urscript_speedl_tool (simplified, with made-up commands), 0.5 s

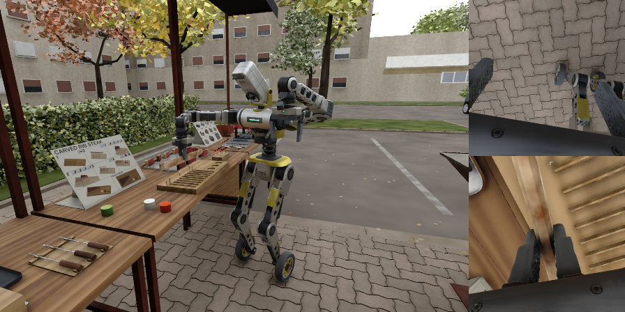R -313 394 1469, 0 100 0, 89 0 -45, 16. L 207 195 1031, 0 100 0, -76 0 65, 110. Base. Camera 518, 0 26 97, 100 1 0

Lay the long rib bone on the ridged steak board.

right: speedl(in_tool([-0.029, 0.031, 0.046, 0.00, 0.01, -0.27]), a=5)
right: rq_move(255)
left: speedl(in_tool([0.000, 0.000, 0.000, 0.00, 0.00, 0.00]), a=5)
left: rq_move(0)
set_base([0.000, 0.000, 0.000])
